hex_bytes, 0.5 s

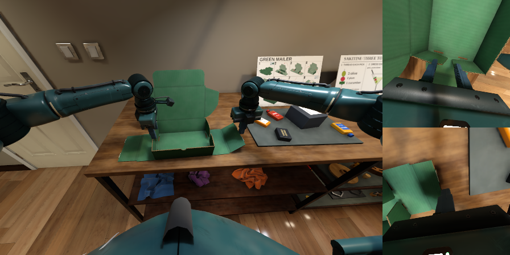R 230 396 428, 7 100 1, 99 -7 9, 0. L -158 371 397, 0 100 10, 10 10 -99, 42. Base. Camera 455, 0 66 75, 100 0 0

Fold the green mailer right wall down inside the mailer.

805879A01800800800FF1800800800800800800975800800800
